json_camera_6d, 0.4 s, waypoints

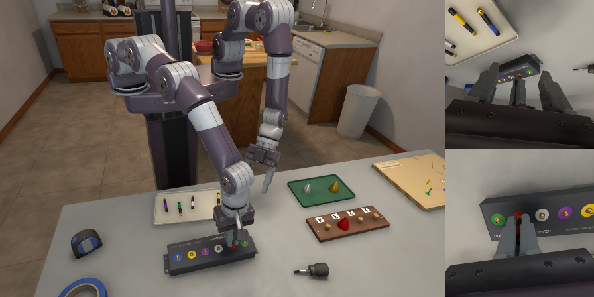R 26 251 708, -2 83 56, -95 16 -28, 9. L 98 115 805, -29 96 6, 86 28 -43, 64. Camera 672, 3 -82 -57
{"right": {"position": [0.026, 0.251, 0.708], "rotation": [0.323, 0.539, -0.778, -0.946, 0.164, -0.279], "gripper": 0.009}, "left": {"position": [0.098, 0.115, 0.805], "rotation": [0.431, 0.070, 0.900, 0.856, 0.285, -0.432], "gripper": 0.064}}

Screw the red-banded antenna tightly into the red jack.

{"right": {"position": [0.025, 0.252, 0.707], "rotation": [-0.522, 0.469, -0.712, -0.853, -0.310, 0.421], "gripper": 0.000}, "left": {"position": [0.098, 0.115, 0.804], "rotation": [0.431, 0.070, 0.900, 0.856, 0.285, -0.432], "gripper": 0.064}}
